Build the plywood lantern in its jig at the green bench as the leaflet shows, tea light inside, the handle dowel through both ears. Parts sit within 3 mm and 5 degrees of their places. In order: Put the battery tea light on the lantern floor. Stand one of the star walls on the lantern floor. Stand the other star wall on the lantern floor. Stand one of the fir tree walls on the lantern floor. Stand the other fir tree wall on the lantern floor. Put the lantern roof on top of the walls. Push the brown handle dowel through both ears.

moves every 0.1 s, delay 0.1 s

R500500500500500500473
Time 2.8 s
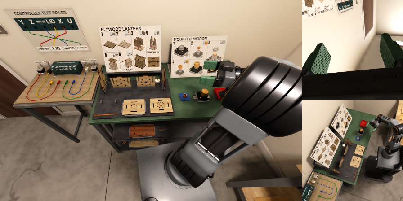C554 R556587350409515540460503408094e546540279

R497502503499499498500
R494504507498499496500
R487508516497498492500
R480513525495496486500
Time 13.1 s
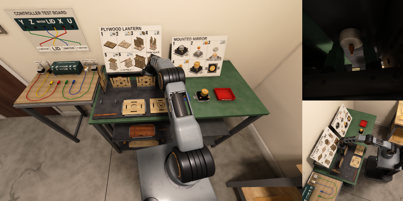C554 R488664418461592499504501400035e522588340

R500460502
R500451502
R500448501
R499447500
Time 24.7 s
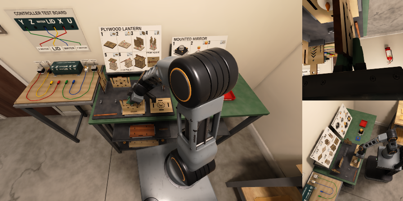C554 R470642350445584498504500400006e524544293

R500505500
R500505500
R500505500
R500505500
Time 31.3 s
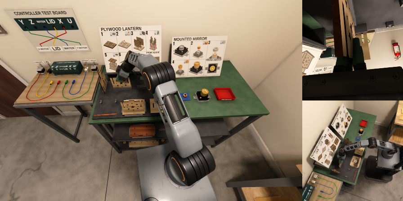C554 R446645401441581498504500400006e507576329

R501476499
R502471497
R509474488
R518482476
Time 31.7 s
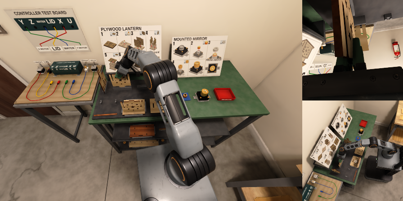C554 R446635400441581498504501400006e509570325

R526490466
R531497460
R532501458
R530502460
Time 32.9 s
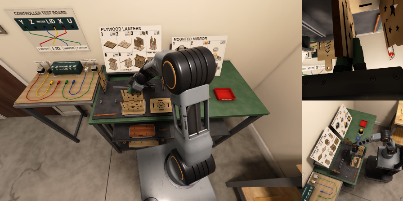C554 R469641369441581498504500400006e521550306

R500500500
hold
R500500500
R500502500
R500505500
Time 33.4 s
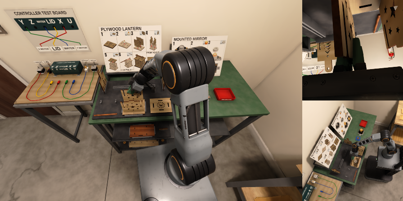C554 R469641369442581498504500400006e521550306

R500506500
R500505500
R500505500
R500505500
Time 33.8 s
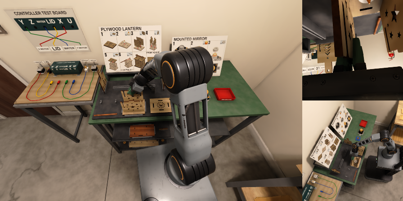C554 R469643369442581498504500400006e521551308

R500505500
R500504500
hold
R501501500
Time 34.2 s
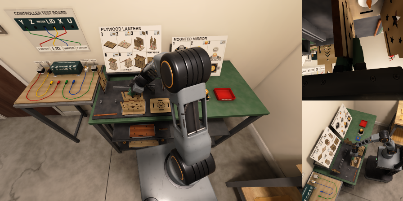C554 R469645369442581498504500400006e521551308

hold
hold
R500500500500500500520
hold
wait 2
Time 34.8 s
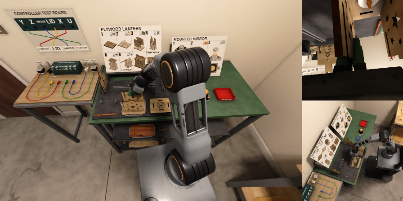C554 R469645369441581498504501400006e521551308

hold
hold
hold
hold
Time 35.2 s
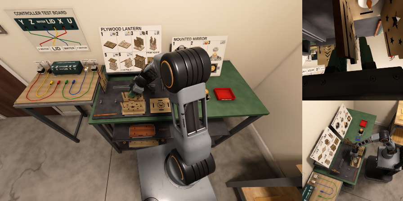C554 R469645369441581498504500400026e521551308

hold
hold
hold
R500494500
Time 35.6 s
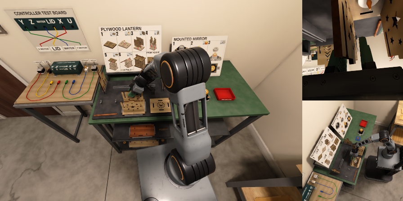C554 R469645369441581498504500400026e521551308

R500486500
R500474500
R499466500501499500500
R495466503507497501500
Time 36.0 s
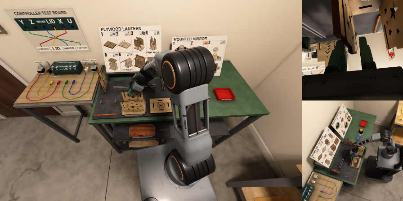C554 R469639369441581498504501400026e522549305

R489472506513494501520
R484481510518490500500
R481489512523488499500
R480495513525487497500
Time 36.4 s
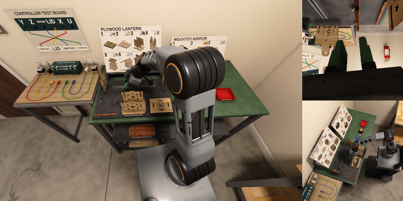C554 R464627372441580509516522404026e522546299

R480497512525487495500
R480498513525488493500
R480498513525488492500
R481498512524488490500
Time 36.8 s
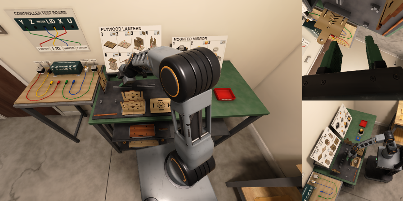C554 R455625378445579528536553423046e518547298

R482498512523488487500
R481498512523489485500
R481498512521490484500
R482498512519489483500
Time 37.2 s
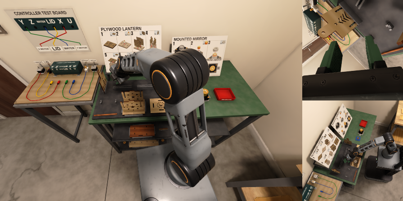C554 R447625383455577546560564452046e513549299

R483498511518489482500
R483499511516490480500
R483499511515491478500
R484498512514490476500
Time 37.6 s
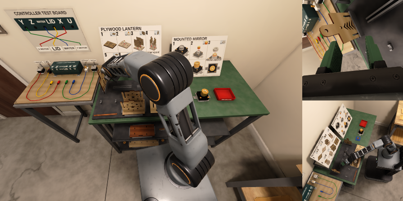C554 R439624388468575558583552478046e505553302

R484497511513490475500
R485498510510491476500
R486499509507493479500
R489499507505494483500
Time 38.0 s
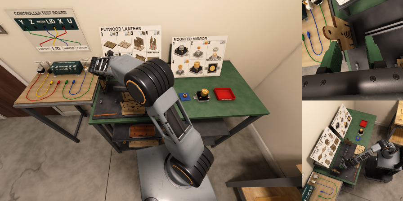C554 R433623393486573567598521497046e497559305

R492499505503495486500
R495499503502497490500
R496499502501498494500
R498500501501499497500
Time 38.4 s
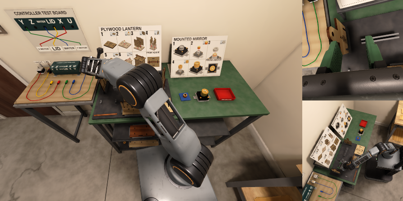C554 R429623395496572569600502504046e492563306

hold
hold
hold
R494500502500500500474
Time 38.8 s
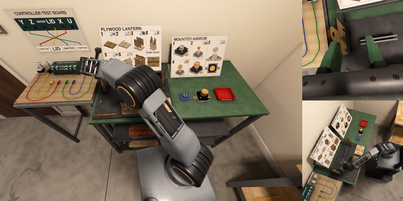C554 R429623395496572570600501505046e492564306

R486501505
R476503509
R471506512
R478513515
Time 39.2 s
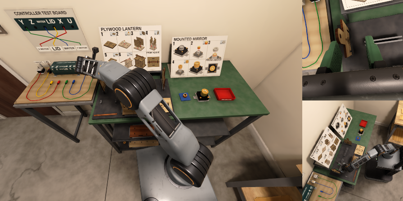C554 R422624398497572569600500505038e485573310

R489519516
R496521517
R498520516
R500516512
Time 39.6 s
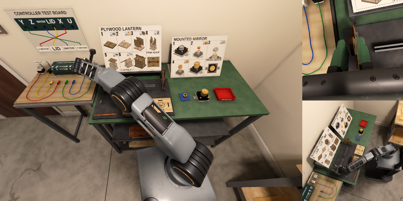C554 R417632405497572569600500505020e481584315

R500509507
R500504503
hold
hold
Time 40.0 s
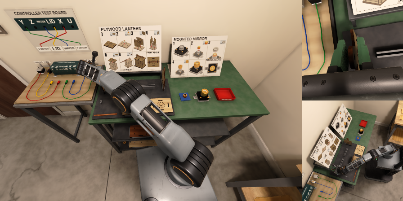C554 R417636408496572569600500505020e481587317

R500499500500500500480
hold
hold
hold
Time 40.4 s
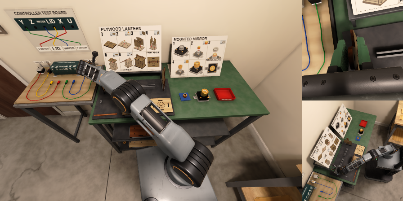C554 R417636408496572569600500505020e481587317

hold
hold
hold
hold
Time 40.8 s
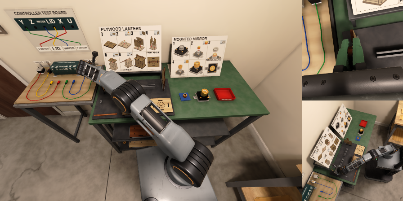C554 R417636408497572569600500505006e481587317

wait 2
R500493500
R500486500
R501481500
R500480500
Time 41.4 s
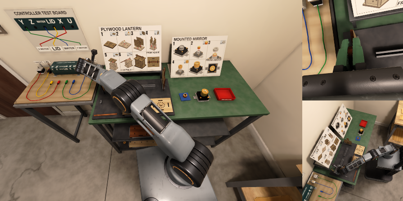C554 R417631408496572569600500505006e481586316

R500478496
R501475491
R503465484
R506459478
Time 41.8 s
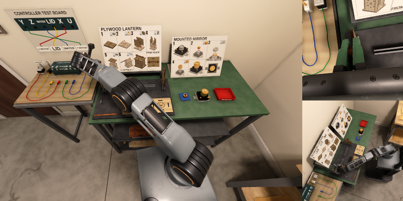C554 R417619404496572570600501505006e483579313

R512457473
R520461469
R529470467
R535479466
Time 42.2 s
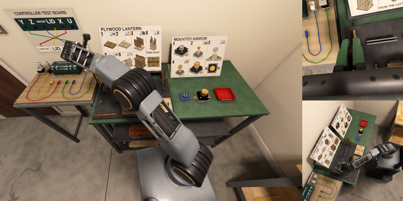C554 R425603391496571570600501505006e493561303

R540488466
R543495467
R545499467
R545500468
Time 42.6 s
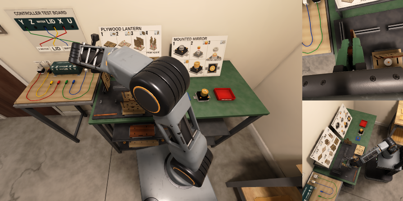C554 R443599376496571570600501505006e509546289

R542501471
R537502474
R527509481
R518515488
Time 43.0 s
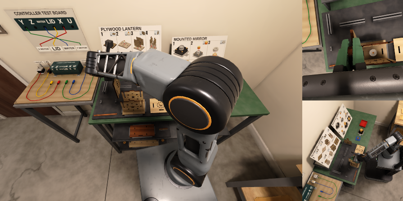C554 R457600366496571570600501505006e521541280

R509515495
R503510499
R501505500
R500502500
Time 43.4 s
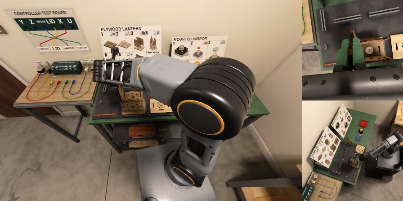C554 R460605363496572569600501505006e524540278

hold
hold
R500503500
R500507500
R500509500
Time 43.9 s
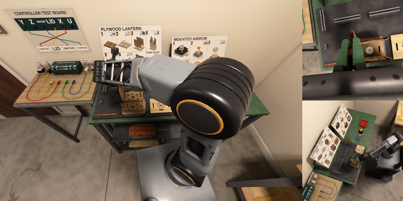C554 R460606363497572569600500505006e523540278

R500510500
R500513500
R500518500
R500523500
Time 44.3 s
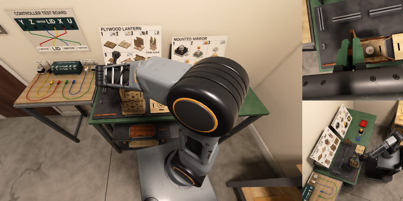C554 R460612363497572569600500505006e521541280

R500525500
R500525500
R501525500
R501524499
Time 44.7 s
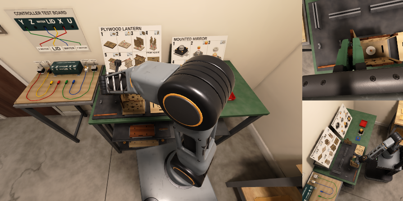C554 R460622363497572569600500504006e517542283

R500523499
R500518500
R500513500
R500509500
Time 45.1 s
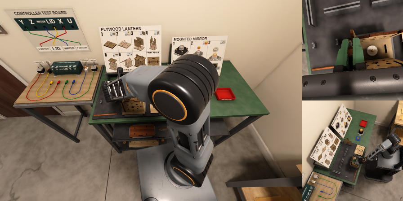C554 R460631363497572569600500505006e514544286

R500508500
R500507500
R500506500
hold
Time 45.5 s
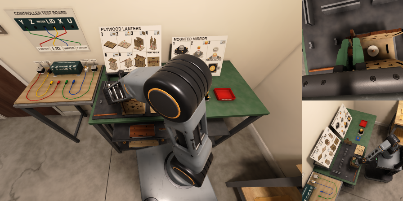C554 R460635363497572569600500504006e512545287

R500501500
hold
hold
R500500500500499500520
hold
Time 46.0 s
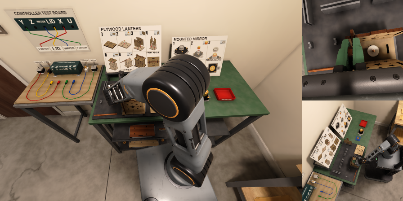C554 R460635363496572569600500505006e512545287

hold
hold
hold
hold
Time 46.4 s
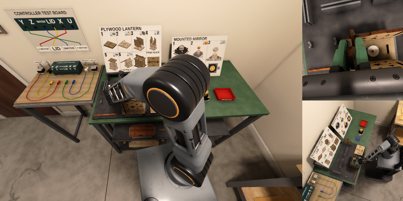C554 R460635363496572569600500505019e512545287

hold
hold
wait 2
R500494500
R500485501
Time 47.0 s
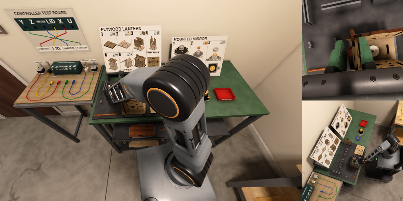C554 R460634363496572569600500505026e513544287

R501473501
R502464501500500500520
R510465506499500500500
R520474512498500500500
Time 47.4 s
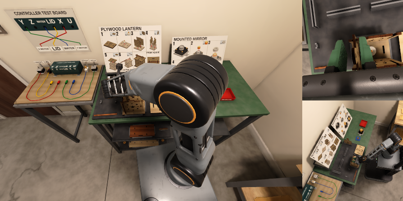C554 R462621364496572569600500506028e519542282

R531487520497500500500
R539498525497500500500
R544504527497501500500
R546506528496501500500
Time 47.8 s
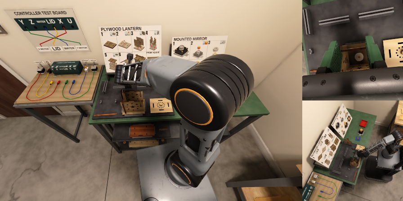C554 R478619374496575566600501505046e525541282

R546506527496500499500
R546505528496500499500
R545505527496500499500
R544505527497500499500
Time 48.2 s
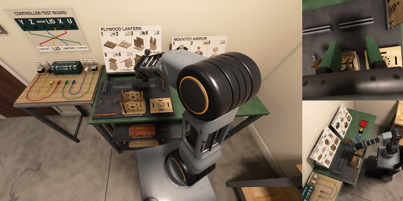C554 R498621386496579561600501505046e528541286

R541505525497500499500
R537504523497500500500
R531503519497501500500
R524503514
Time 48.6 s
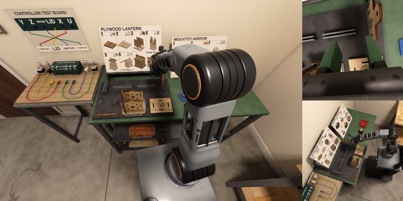C554 R513623395496582558600501505046e530542292

R516502509499500499500
R509501506
R504500503
hold
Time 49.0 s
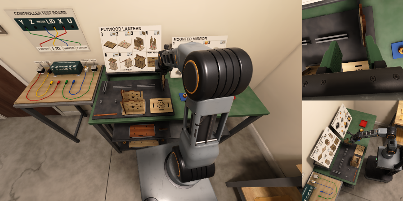C554 R519624398497583556600500505046e531544295

hold
R504501503500500500474
R509502508
R513506514
R514510517
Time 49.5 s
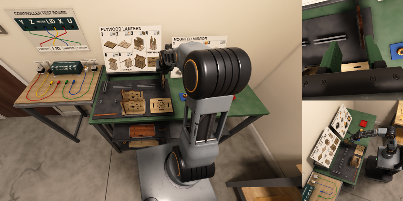C554 R521624401497583556600500504044e532545299

R509516518
R503519516
R499519514
R499517512
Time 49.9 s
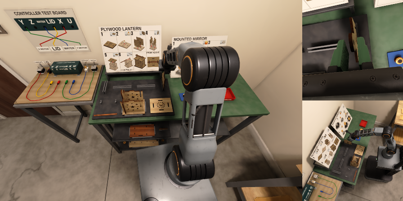C554 R525631408497583556600500504020e532549307

R500512509
R500508506
hold
hold
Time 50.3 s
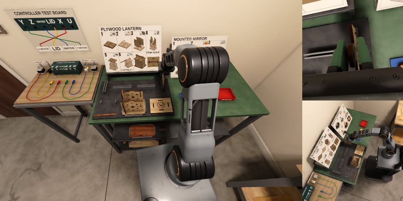C554 R524636411497583556600500504020e532551311

R500500500500500500480
hold
hold
hold
hold
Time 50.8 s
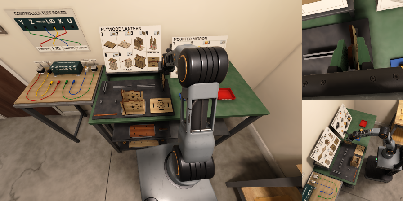C554 R524636412497583556600500504013e531551311

hold
hold
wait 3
R500494500
R500486500
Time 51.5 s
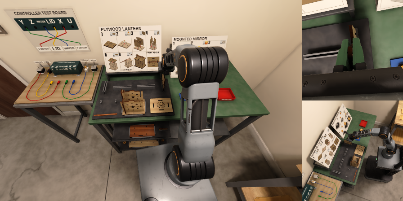C554 R524636411497583556600500504006e532551311

R500476500
R500468500
R499460499
R497454497
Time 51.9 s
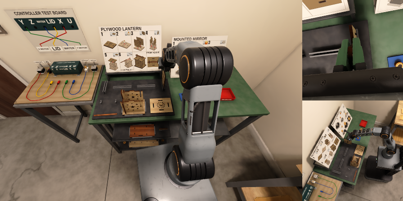C554 R524625411497583556600500504006e532548305

R492453490
R486455482
R479465473
R473476467
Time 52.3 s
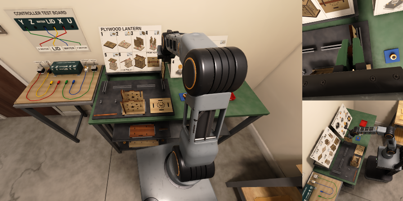C554 R520605406497582557600500504006e531543294

R469487462
R468495460
R468499460
R468500459
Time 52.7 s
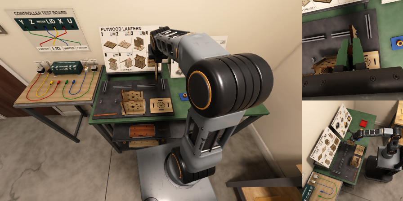C554 R506600389497582557600500504006e531540280

R468500459
R468501460
R471502465
R475503469
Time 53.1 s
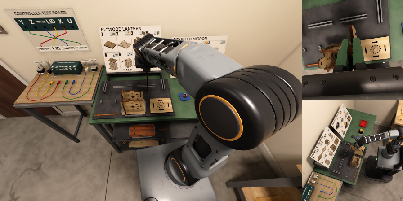C554 R492600372497582557600500504006e534539271

R482509478
R488515486
R494515494
R498510497
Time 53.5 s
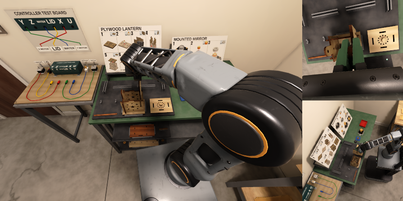C554 R486603364497583556600500504006e534539270

R500504499
hold
hold
hold
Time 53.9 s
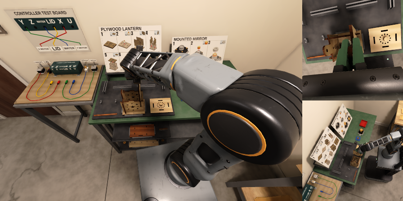C554 R485606364497583556600501505006e534539270

R500503500
R500507500
R500509500
R500510500
R500514500
